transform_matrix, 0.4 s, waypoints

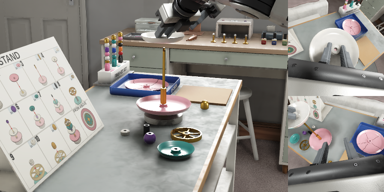R 505 -296 270, 64 42 -64, 55 -83 0, 42. L 558 -91 271, 52 -56 -65, -74 -68 0, 23. Base. Camera 352 1195 484, 19 -94 -30, -98 -20 0
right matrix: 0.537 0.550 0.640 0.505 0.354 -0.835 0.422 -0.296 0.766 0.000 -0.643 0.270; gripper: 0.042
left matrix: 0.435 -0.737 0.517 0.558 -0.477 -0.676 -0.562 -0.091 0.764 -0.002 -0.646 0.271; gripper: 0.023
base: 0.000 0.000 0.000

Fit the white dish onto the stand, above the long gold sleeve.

right matrix: 0.531 0.551 0.643 0.505 0.354 -0.834 0.423 -0.296 0.770 0.003 -0.638 0.269
left matrix: 0.421 -0.756 0.501 0.556 -0.484 -0.654 -0.581 -0.102 0.767 0.002 -0.641 0.255; gripper: 0.012
